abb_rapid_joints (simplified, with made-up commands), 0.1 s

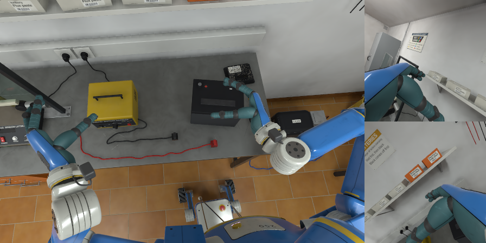R joints 92 54 -54 138 -142 85 -8, 489 50 573, 49 85 -18, 85 -52 -13, 96, tips 15 -12 123, 21 106 124, 4 106 125. L joints 24 72 40 129 48 -90 99, 478 425 667, 90 -29 -32, -38 -88 -28, 96, tips 15 12 123, 21 -106 124, 4 -104 125. Torso joints 736. Base. Camera 262 197 1116, 31 -5 -95, -16 -99 0
T_ROB_R: MoveAbsJ [91.5,54.3,-54.1,137.8,-141.9,85.3,-8.1], v10, fine, tool0;
T_ROB_R: g_MoveTo 96.0;
T_ROB_R: Set_thumb [15.0,-12.0,123.1];
T_ROB_R: Set_index [21.2,105.7,124.2];
T_ROB_R: Set_middle [4.0,106.3,125.3];
T_ROB_L: MoveAbsJ [23.7,72.4,40.0,128.9,47.8,-89.8,98.6], v10, fine, tool0;
T_ROB_L: g_MoveTo 96.0;
T_ROB_L: Set_thumb [15.1,12.0,123.1];
T_ROB_L: Set_index [21.1,-105.6,124.2];
T_ROB_L: Set_middle [4.1,-104.3,125.3];
Set_torso [736.4];
Set_base [0.0,0.0,0.0];

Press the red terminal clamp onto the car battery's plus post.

T_ROB_R: MoveAbsJ [91.6,54.2,-54.1,137.8,-141.8,85.2,-8.2], v10, fine, tool0;
T_ROB_R: Set_index [21.2,105.6,124.3];
T_ROB_L: MoveAbsJ [23.7,72.4,40.0,128.8,47.8,-89.7,98.6], v10, fine, tool0;
T_ROB_L: g_MoveTo 78.5;
T_ROB_L: Set_index [16.5,-105.6,124.2];
T_ROB_L: Set_middle [4.6,-53.9,98.8];
Set_base [0.0,0.1,0.0];
